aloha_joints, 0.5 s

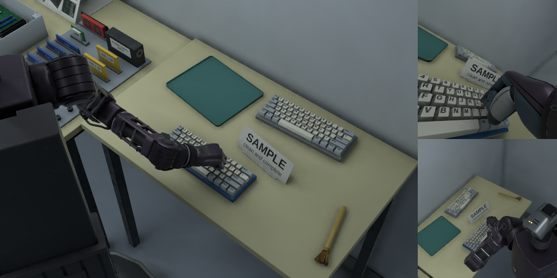R joints 38 6 144 126 27 -75 -66, 27 -481 60, 8 -32 -94, -5 -95 32, 0, tips 18 37 67, 15 40 105, 5 37 63, -9 33 55, -19 33 50. Torso joints 742. Base. Camera -845 -168 1260, 61 -21 -76, -35 -94 -2
[0.661, 0.103, 2.513, 2.193, 0.476, -1.303, -1.154, 0.00, 0.018, 0.037, 0.067, 0.015, 0.040, 0.105, 0.005, 0.037, 0.063, -0.009, 0.033, 0.055, -0.019, 0.033, 0.050, 0.742, 0.000, 0.000, 0.000]

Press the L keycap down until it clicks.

[0.618, 0.054, 2.489, 2.138, 0.505, -1.231, -1.124, 0.00, 0.018, 0.038, 0.067, 0.015, 0.041, 0.105, 0.005, 0.037, 0.063, -0.009, 0.033, 0.055, -0.019, 0.033, 0.050, 0.742, 0.000, 0.000, 0.000]
